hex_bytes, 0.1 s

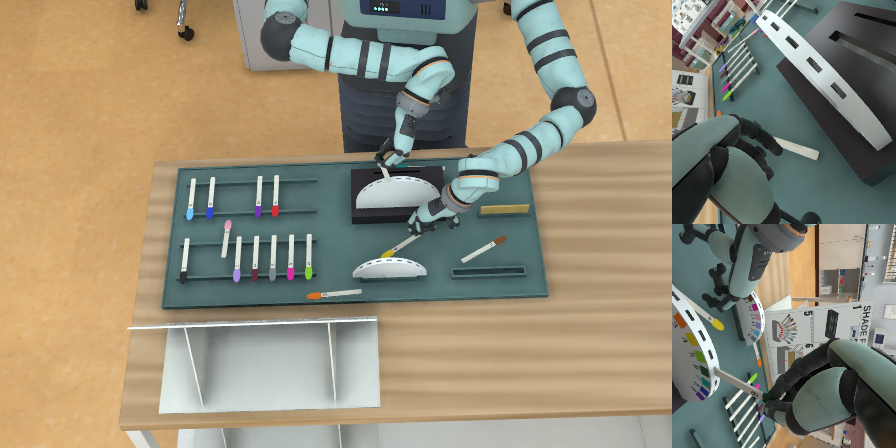R 7 1410 1140, -63 77 6, 3 10 -99, 0, tips 13 34 103, 17 46 103, 3 45 102. L 111 1561 1065, 11 99 2, 99 -11 12, 42, tips 13 -2 99, 13 -77 100, 5 -37 62. Base. Camera 1605, -5 82 57, 100 6 0

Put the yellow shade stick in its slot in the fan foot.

800800800800800800FFF7EF7F77FC80080080080080080080C7E07F581E7F388E8188017E57E77FF8267D9800800800800800800
